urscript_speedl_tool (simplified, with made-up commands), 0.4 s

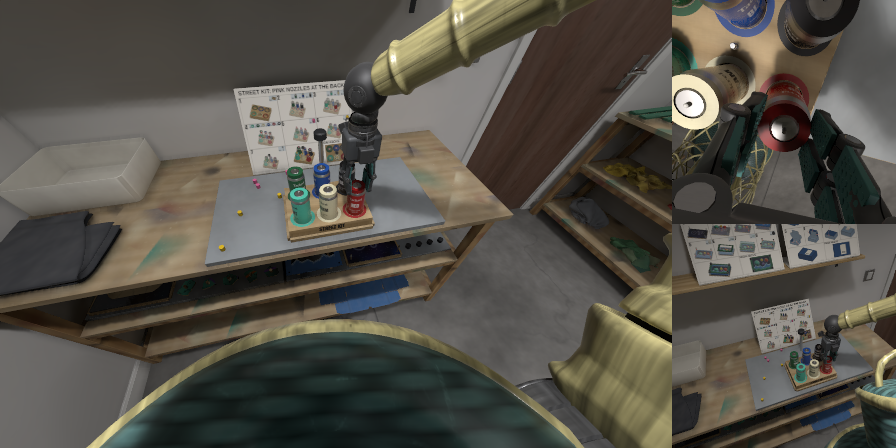R 58 393 482, 0 100 1, 98 0 22, 43. Camera 1378, 0 76 65, 100 0 0

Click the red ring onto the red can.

speedl(in_tool([0.002, 0.001, -0.021, 0.00, 0.00, 0.00]), a=5)
rq_move(182)
